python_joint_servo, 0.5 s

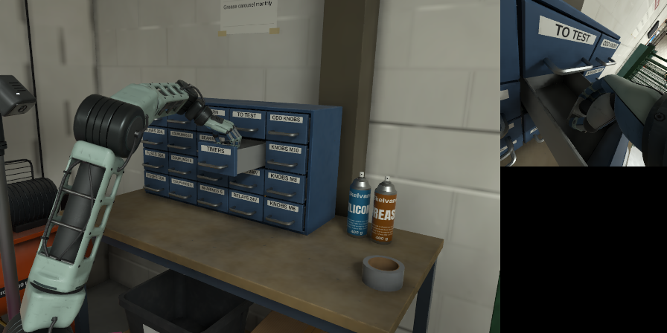R joints -23 18 49 78 -62 75 102, 702 438 1139, 26 25 -93, 93 -33 17, 35, tips 13 14 105, 18 62 105, 4 62 105, -10 62 102, -23 57 92. Camera 542 -834 1363, 17 96 -22, 98 -17 2
arm.servo_j([-0.399, 0.315, 0.859, 1.367, -1.081, 1.305, 1.781])
arm.gripper.move(0.035)
arm.move_thumb(0.013, 0.014, 0.105)
arm.move_index(0.018, 0.062, 0.105)
arm.move_middle(0.004, 0.062, 0.105)
arm.move_ring(-0.010, 0.062, 0.102)
arm.move_little(-0.023, 0.057, 0.092)

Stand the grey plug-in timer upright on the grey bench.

arm.servo_j([-0.293, 0.223, 0.840, 1.282, -0.959, 1.332, 1.603])
arm.gripper.move(0.020)
arm.move_thumb(0.014, 0.038, 0.099)
arm.move_index(0.017, 0.047, 0.102)
arm.move_middle(0.004, 0.053, 0.103)
arm.move_ring(-0.010, 0.060, 0.102)
